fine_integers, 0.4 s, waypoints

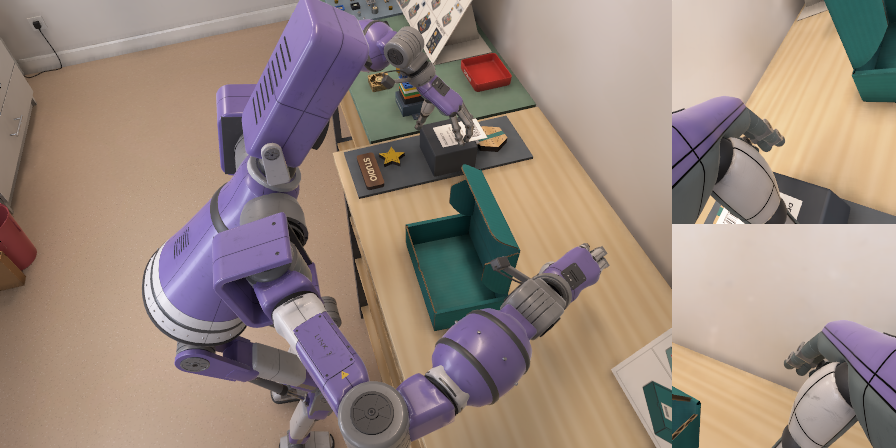R 580 -232 1032, 20 52 -83, 92 20 35, 96, tips 15 -12 123, 21 103 125, 4 106 126, -13 107 122. L 486 208 999, 0 0 -100, -75 66 0, 96, tips 15 12 123, 21 -102 126, 4 -106 125, -13 -107 122. Base. Camera 166 -751 1898, 3 64 -77, 98 -16 -10
58011,-23208,103213,-16955,-23084,-8420,9600,1482,-1227,12294,2070,10348,12495,354,10631,12553,-1264,10666,12181,48626,20850,99850,-12874,28625,-33,9600,1542,1234,12298,2087,-10162,12551,380,-10589,12546,-1276,-10680,12189,0,0,0

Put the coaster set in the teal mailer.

57934,-23269,103312,-16956,-23089,-8419,9600,1469,-1254,12327,2074,10551,12420,360,10652,12550,-1257,10661,12185,48583,20883,99888,-12875,28622,-34,9561,1474,1163,12379,2104,-10499,12445,384,-10585,12551,-1273,-10679,12191,505,476,-2
